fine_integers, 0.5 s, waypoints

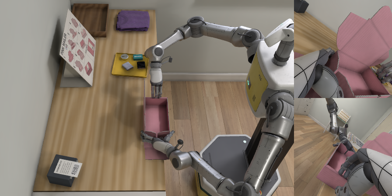R 585 -138 856, 1 20 -98, 2 98 20, 29, tips 15 28 134, 25 73 135, 7 73 134, -12 74 132. L 579 87 811, -11 -96 -26, -99 9 7, 104, tips 8 16 131, 24 -147 108, 7 -144 111, -11 -31 81. Base. Camera 727 1115 2292, -4 -65 -76, -100 3 3
58484,-13759,85593,397,31182,3118,2892,1490,2813,13385,2547,7303,13474,658,7347,13432,-1153,7427,13161,57949,8745,81147,13499,-13967,9520,10370,800,1589,13084,2392,-14654,10810,672,-14437,11143,-1078,-3124,8068,0,0,0

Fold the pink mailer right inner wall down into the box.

58700,-11028,87560,382,31271,2529,5739,1252,1481,13389,2410,9026,13591,690,9126,13620,-1155,8769,13166,58037,8539,80315,13391,-13674,9353,10370,804,1661,13097,2392,-14654,10910,678,-14479,11100,-1036,-3156,8059,23,10,-1
